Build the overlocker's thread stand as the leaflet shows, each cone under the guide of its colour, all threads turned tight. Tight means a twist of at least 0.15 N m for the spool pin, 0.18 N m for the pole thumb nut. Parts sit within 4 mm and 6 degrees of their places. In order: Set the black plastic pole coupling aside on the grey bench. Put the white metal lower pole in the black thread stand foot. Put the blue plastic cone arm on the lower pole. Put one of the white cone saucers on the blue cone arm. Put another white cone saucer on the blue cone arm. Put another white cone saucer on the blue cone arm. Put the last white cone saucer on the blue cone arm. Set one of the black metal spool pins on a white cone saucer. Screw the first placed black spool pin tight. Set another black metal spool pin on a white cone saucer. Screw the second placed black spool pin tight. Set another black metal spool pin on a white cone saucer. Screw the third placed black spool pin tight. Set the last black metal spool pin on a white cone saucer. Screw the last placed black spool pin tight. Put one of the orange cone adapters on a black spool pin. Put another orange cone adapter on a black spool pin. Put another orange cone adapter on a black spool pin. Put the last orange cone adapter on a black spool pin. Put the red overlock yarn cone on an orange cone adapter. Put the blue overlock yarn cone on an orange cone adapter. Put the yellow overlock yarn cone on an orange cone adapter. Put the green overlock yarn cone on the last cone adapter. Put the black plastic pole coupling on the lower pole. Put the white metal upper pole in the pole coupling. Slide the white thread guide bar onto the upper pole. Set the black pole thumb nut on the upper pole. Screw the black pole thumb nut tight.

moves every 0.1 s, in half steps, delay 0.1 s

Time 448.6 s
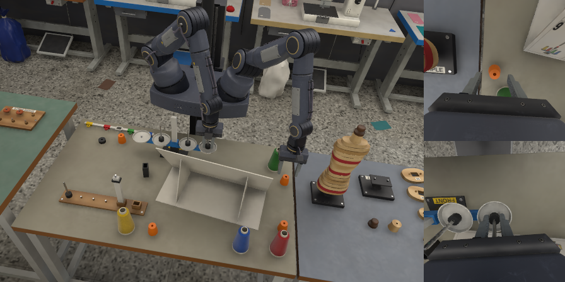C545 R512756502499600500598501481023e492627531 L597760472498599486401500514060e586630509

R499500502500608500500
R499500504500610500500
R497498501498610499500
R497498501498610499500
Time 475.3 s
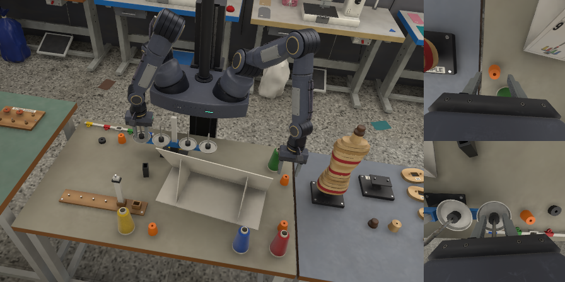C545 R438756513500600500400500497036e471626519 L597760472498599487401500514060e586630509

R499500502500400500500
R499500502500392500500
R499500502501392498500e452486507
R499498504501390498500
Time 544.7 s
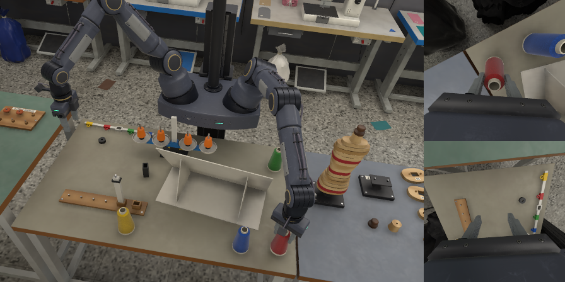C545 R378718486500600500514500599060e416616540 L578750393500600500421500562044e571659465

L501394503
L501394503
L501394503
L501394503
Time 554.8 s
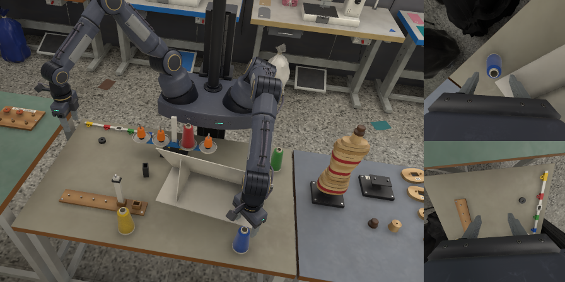C545 R378718486500600500514500599060e416617540 L544741395500600500440500580068e555652467

L502498501
hold
L502506501
L504518501
L504536501
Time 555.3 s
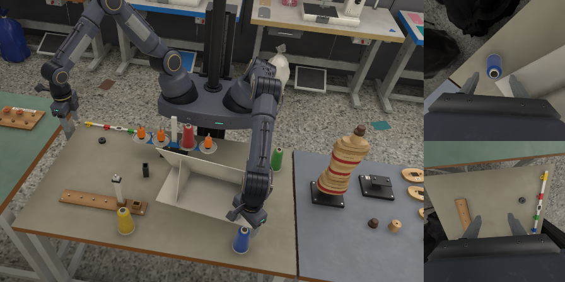C545 R378718486500600500514500599060e416617540 L544742395500600500440500580068e554653467

L502552501
L501552503
L501538503
L503520503
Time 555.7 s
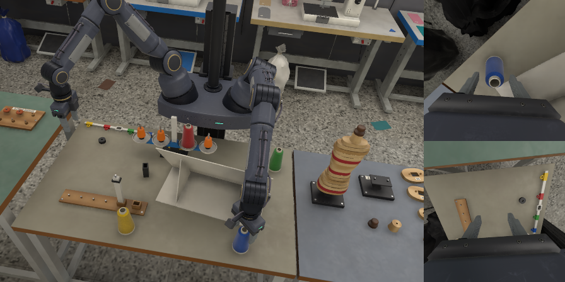C545 R378718486500600500514500599060e416617540 L544752395500600500440500580068e554658465

L502508501
hold
hold
L503498503500500500460
L503498503500500500460
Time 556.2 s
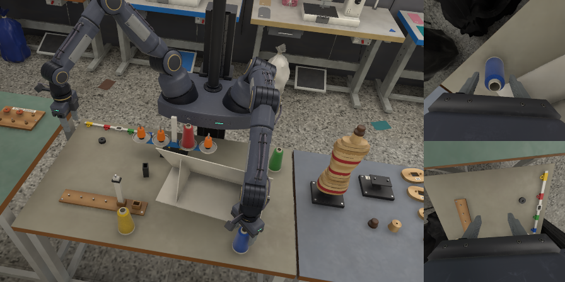C545 R378718486500600500514500599060e416617540 L544754395500600500440500580068e554660464

L502498501498500499460
L502498501498500499460
L501498503
hold
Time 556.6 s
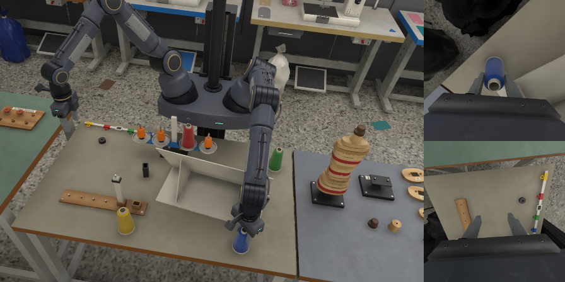C545 R378718486500600500514500599060e416617540 L544754395501600500440501580044e554660465

hold
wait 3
L501484503
L501464503
L502434501
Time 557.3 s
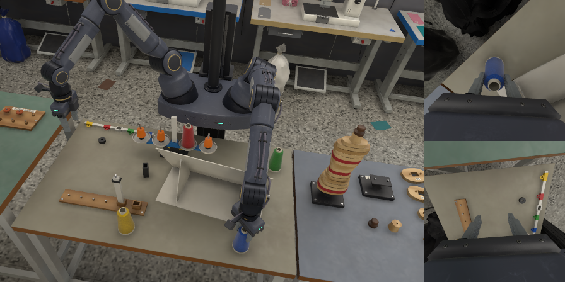C545 R378718486500600500514500599060e416617540 L544752395501600500440501580044e554659465

L502412501
L501398503
L501394503
L501394503
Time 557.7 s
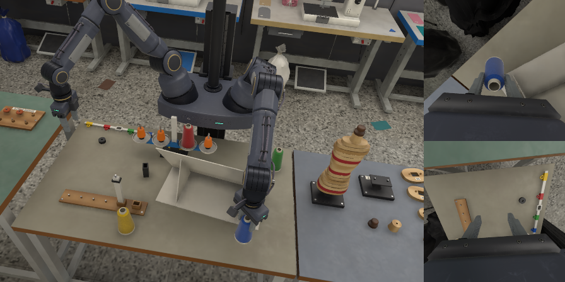C545 R378718486500600500514500599060e416616540 L545733395501600500440501580044e555650468

L501394503
L501394503
L501394503
L500394506
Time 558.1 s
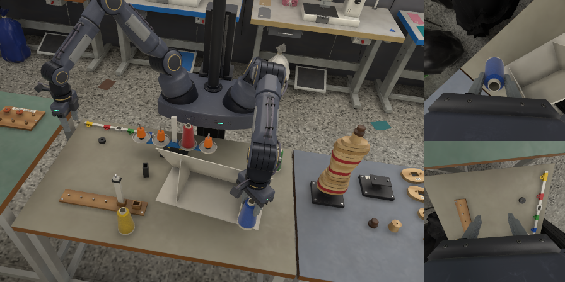C545 R378718486500600500514500599060e416617540 L544710395501600500440501580044e556642472

L494396510
L481404525501502503500
L466414540502504501500
L453438559500510500500
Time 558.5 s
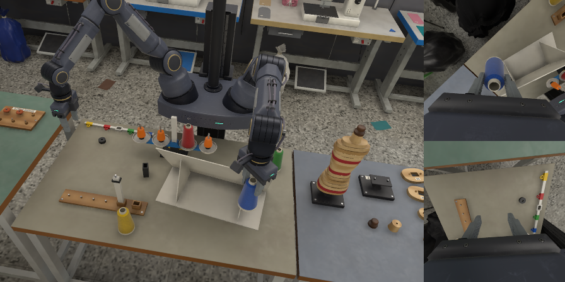C545 R378718486500600500514500599060e416617540 L541688399500600500441500581044e555637475

L441460571500516500500e481432559
L436478580500518500500e481436563
L431490580500516500500
L431498580500514500500
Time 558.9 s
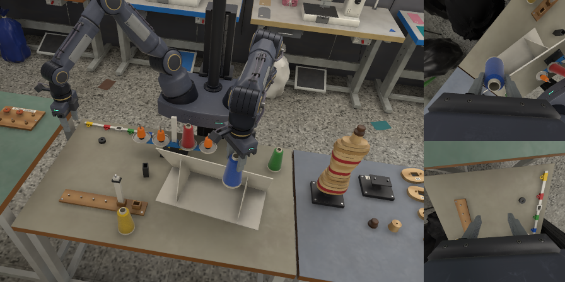C545 R378718486500600500514500599060e416616540 L527681414500600500450500587044e551623487

L434498579500514500500
L434498579502516501500
L434498579502516501500
L430498582500516500500
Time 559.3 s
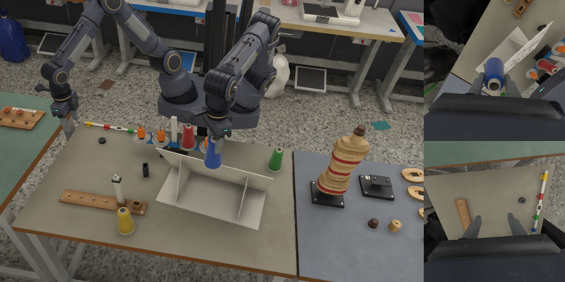C545 R378718486500600500514500599060e416616540 L512681431500600500461500592044e549615499

L432496583500514500500
L434498579500514500500
L434498579499514502500
L431498580501516503500
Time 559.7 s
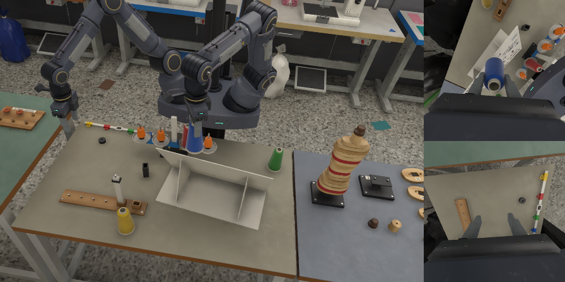C545 R378718486500600500514500599060e416616540 L496681448501600499471501596044e546610507

L434498579502516501500
L433498581500514500500
L434498579500514500500
L431498580500516500500
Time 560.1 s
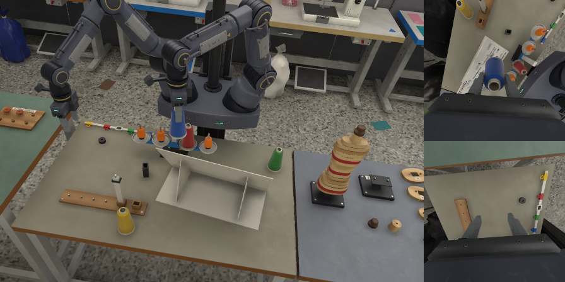C545 R378718486500600500514500599060e416616540 L481681465500600499482501598044e542609513

L431498580500516500500e461502527
L433498581500514500500
L434498579502514501500
L431498580501516503500
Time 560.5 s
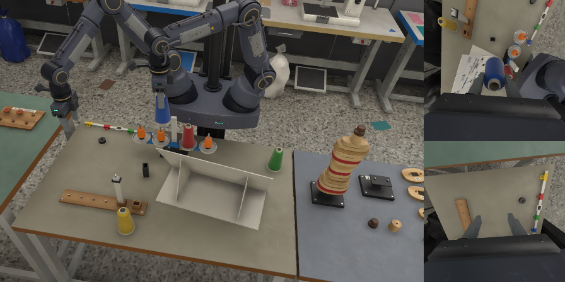C545 R378718486500600500514500599060e416616540 L465681483501600500494500600044e534609519

L433500581499516502500
L434504577500514500500
L434510579500516500500
L438530574500516500500
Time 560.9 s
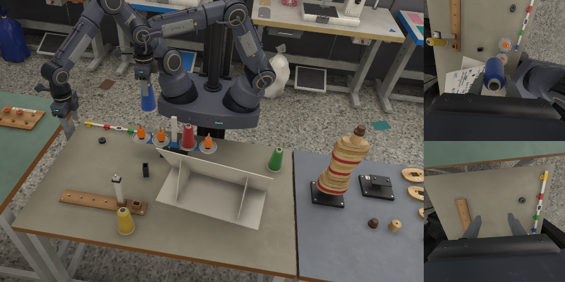C545 R378718486500600500514500599060e416616540 L450682500500600500505500600044e525612524

L446552564499514502500
L462574547501508503500
L477590531
L491594516500500500500
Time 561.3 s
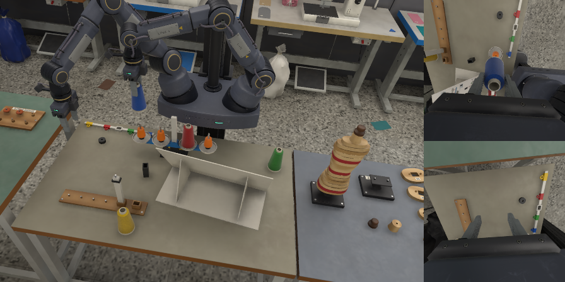C545 R378718486500600500514500599060e416616540 L439695512500600500514500599044e514617527

L500590506
L502566501e478518502
L502538501
L503516503
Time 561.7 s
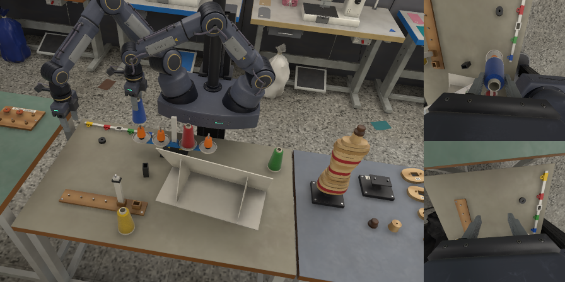C545 R378718486500600500514500599060e416616540 L438712513500600500514500599044e508622527

L504502501
hold
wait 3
L504496501
hold
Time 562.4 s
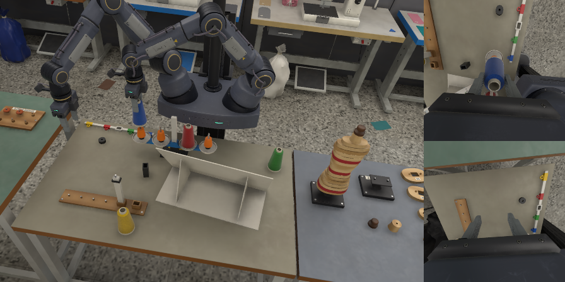C545 R378718486500600500514500599060e416616540 L438714513500600500514500599044e508622527

hold
hold
L502510501
L502524501
L504542501
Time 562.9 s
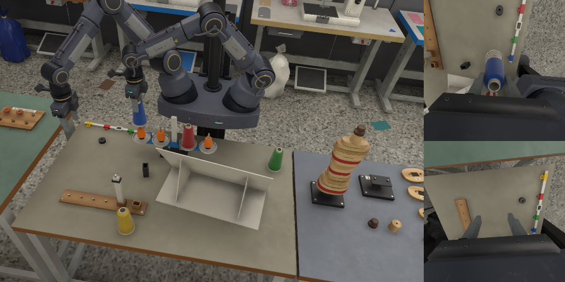C545 R378718486500600500514500599060e416616540 L438715513500600500514500599044e508623527

L504556501
L502562501
L502562501
L504552501
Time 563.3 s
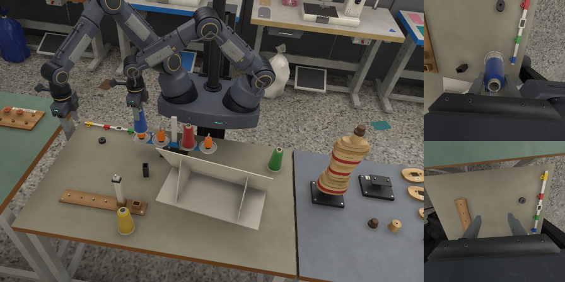C545 R378718486500600500514500599060e416616540 L438726513500600500514500599044e504627526

L504542501
L502528501
L502514501
L502506501
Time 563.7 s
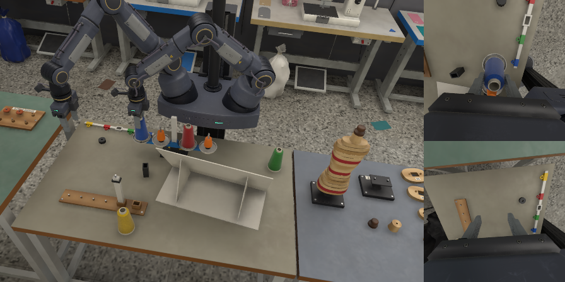C545 R378718486500600500514500599060e416616540 L438736513500600500514500599044e500631525

hold
hold
L504498501500500500516
hold
hold
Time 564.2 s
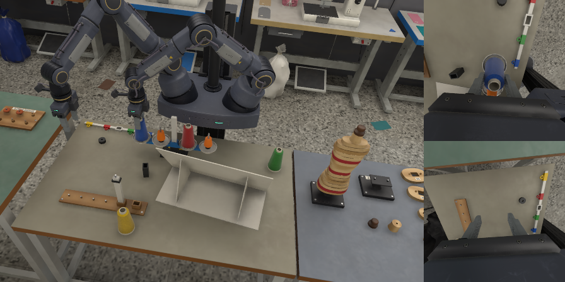C545 R378718486500600500514500599060e416616540 L438737512500600500514500599044e500632525

L502500501
hold
hold
hold
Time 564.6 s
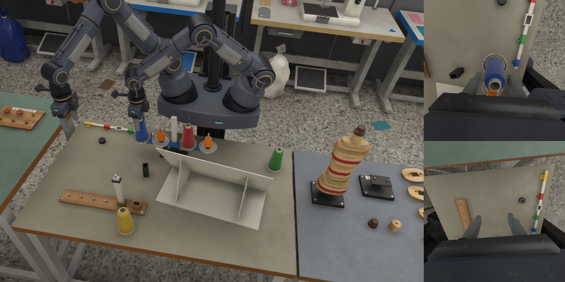C545 R378718486500600500514500599060e416616540 L438737512501600500514500599060e500632525

hold
hold
hold
R504498500500500500508 L504496501
R511498489500504500500 L504482501
